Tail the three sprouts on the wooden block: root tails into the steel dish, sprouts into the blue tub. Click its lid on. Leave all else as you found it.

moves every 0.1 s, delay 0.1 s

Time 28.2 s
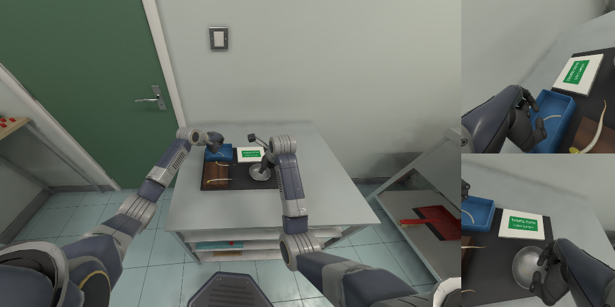C546 R535635356474595484540526588005t517532606i518561608m507543570r490541563l479540557e548624275 L484638389513598513451518415004t518468607i518440607m507456567r490459559l478459554e430612295

R510491501495494500500r500500502l500500502 L504499448491481494500m500500505r500500502l501501504
Rr500500502 L503502445491479494500m500500504r500500502l501501504e505525466
R501498499500499500500 L503503445491479494500r500500502e507522466
R500500499500499500500 L503503447491480495500r500500502
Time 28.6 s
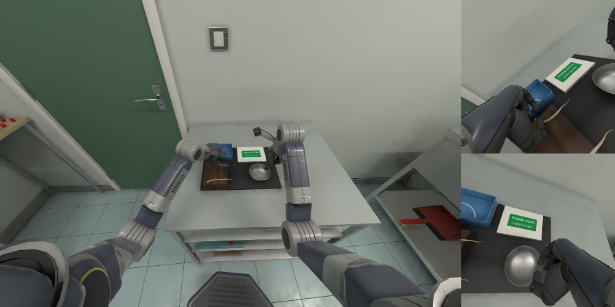C546 R538631356475594475533532589005t517533606i518562608m507543574r490540565l478540559e550620282 L485637367520598506479510403005t518468607i518439607m507456573r490459563l479461558e430623281

L503502452492482495500m500500501r500500502l500500501
L503502464494487496500r500500502
L502502477495492498500
L501501488
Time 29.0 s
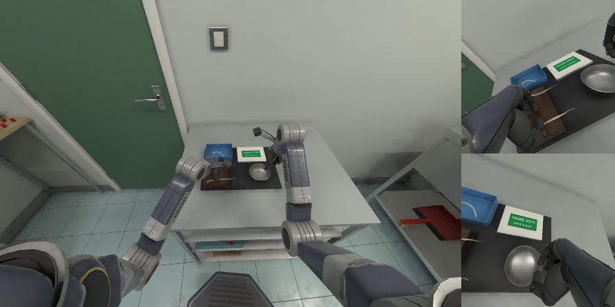C546 R539632356475594475532532589005t517533606i518562608m507543574r490540566l478540559e550620282 L486638349526596502504501400005t518468607i518439607m507456574r490459565l479461560e435631267

hold
R500499499
L501500499500500500500
hold
